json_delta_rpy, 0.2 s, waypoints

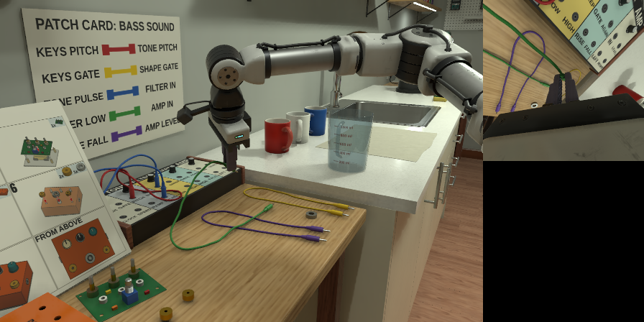R 786 -138 80, 18 -33 -93, 79 -52 34, 8. Base. Camera 339 546 342, 50 -81 -30, -85 -52 0

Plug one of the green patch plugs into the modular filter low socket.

{"arm": {"position": {"x": 18.6, "y": 15.7, "z": 20.8}, "rotation": {"roll": 10.2, "pitch": -8.4, "yaw": -10.5}, "grip": 0.00}, "base": {"forward": 0.0, "left": -0.1, "turn_left": 0.0}}
